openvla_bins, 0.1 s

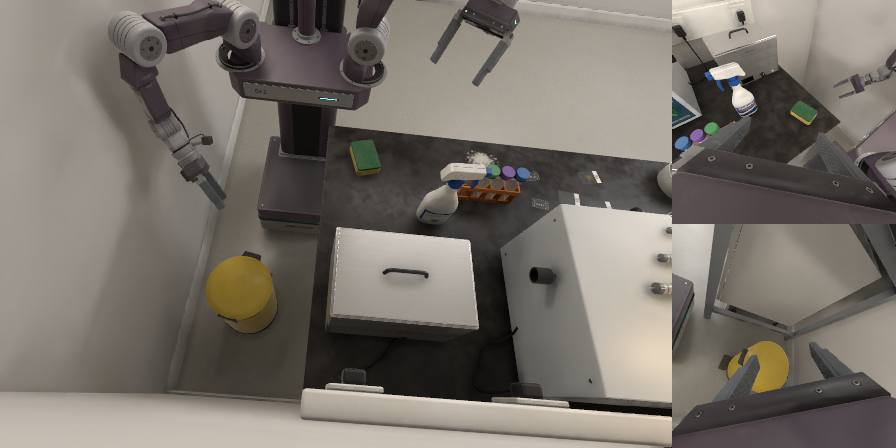R -359 -74 1114, 47 77 43, 23 36 -90, 85. L 280 -363 830, -50 79 36, -67 -62 42, 110. Camera 1716, 8 -43 -90

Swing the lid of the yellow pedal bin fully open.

129 138 144 123 117 123 197 137 124 130 128 126 123 255
